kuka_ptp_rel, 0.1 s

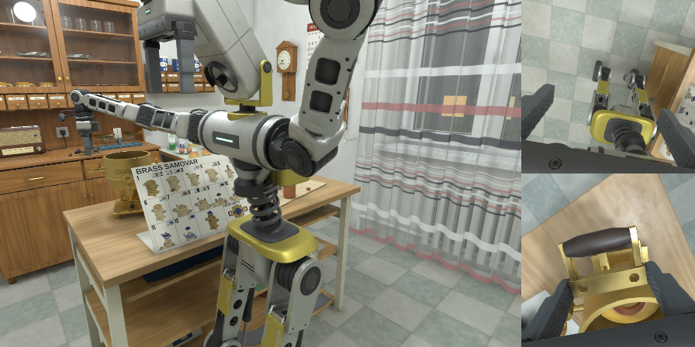R joints 103 82 -78 37 70 -106 -30, 285 -732 286, 0 0 -100, -30 -95 0, 76. L joints 158 33 -112 94 146 -107 58, 308 147 528, 0 0 -100, 0 -100 0, 110. Torso joints 467. Base. Camera 524 643 524, -61 -75 -27, -77 63 -1

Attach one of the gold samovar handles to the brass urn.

R: PTP_REL {A1 -1.35, A2 1.04, A3 -0.17, A4 0.80, A5 1.25, A6 0.91, A7 0.05}
R: GRIP(65.4)
L: PTP_REL {A1 0.00, A2 -0.05, A3 0.01, A4 -0.02, A5 0.02, A6 0.01, A7 0.02}
